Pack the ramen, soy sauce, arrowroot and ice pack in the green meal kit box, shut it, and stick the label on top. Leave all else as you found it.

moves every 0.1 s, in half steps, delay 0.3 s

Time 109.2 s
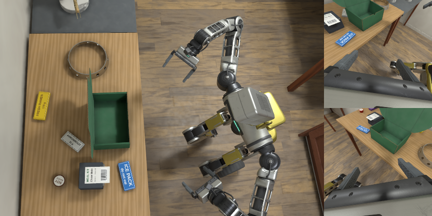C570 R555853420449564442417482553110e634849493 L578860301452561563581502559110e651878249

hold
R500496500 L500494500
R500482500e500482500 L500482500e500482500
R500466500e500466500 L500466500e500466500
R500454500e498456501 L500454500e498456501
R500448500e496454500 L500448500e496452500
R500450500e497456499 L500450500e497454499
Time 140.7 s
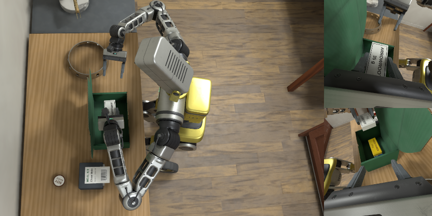C570 R482871420493557418400500509074e534861515 L482864375491565575599500512051e510864275

L498524501
hold
hold
L500500500
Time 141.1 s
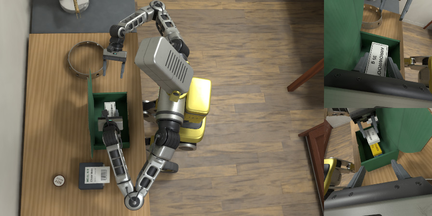C570 R482871420493557418400500509074e534861515 L481878377493566575600500509051e513870276

L500504500
L500524500
L500548500
L499564498
L499566498501498497500
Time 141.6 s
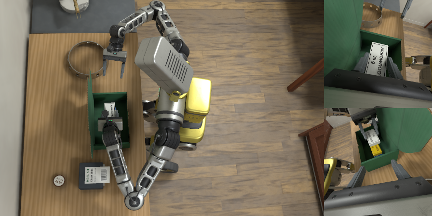C570 R482871420493557418400500509074e534861515 L481879377493566575600500509051e513870276

L500554500
L500538500500500500517
L500520500
hold
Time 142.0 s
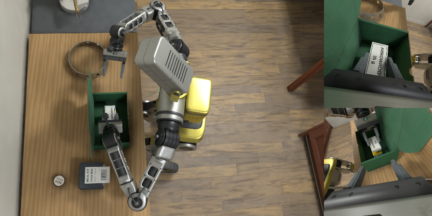C570 R482871420493557418400500509074e534861515 L481891377493566575600499509051e518873274

hold
hold
hold
L499476498
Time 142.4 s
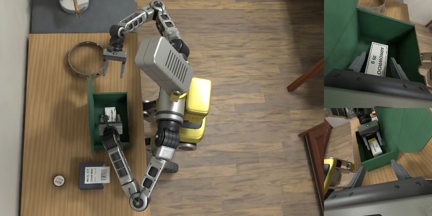C570 R482871420493557418400500509074e534861515 L481896377493566575600499509068e520874274

L501450497
L503426489501504502500
L507408478501508506500
L508400469503512510500
L512400462503514510500
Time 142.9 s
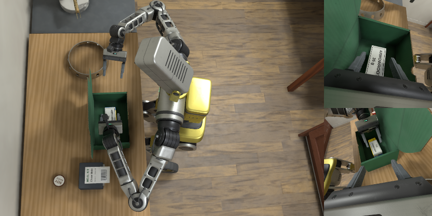C570 R482871420493557418400500509074e534861515 L481889376493566575600500509068e519872274

L511402456505516509500
L511404452506516511503
L507408444506516511500
L504412437505514509500
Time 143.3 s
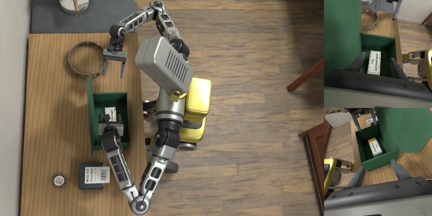C570 R482871420493557418400500509074e534861515 L483867369496564577600506500068e519862270

L494420429505512509500e520476490
L487434419505510506500e515490494
L477454408505506502500e511504499
L465476403
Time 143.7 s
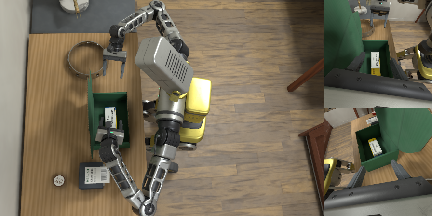C570 R482871420493557418400500509074e534861515 L484847356499561579598514490071e524853266

L456500401503498496503
L448518405502494495500
L444536410501490493500
L441548416500490491500
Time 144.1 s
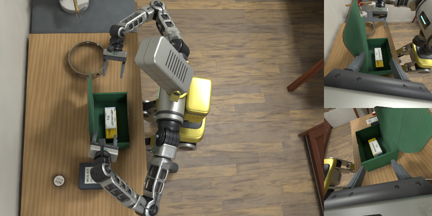C570 R482871420493557418400500509074e534861515 L479838336501558581598517487071e526853266

L435558423500488491500
L435566430500484491500
L433574440500484491500
L431580446498484492503
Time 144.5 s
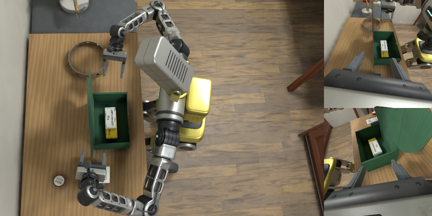C570 R482871420493557418400500509074e534861515 L467845317499557582599512493074e526856266

L430584453498482492500
L430586457499482494500
L431590462499482494500
L432592468497482495500
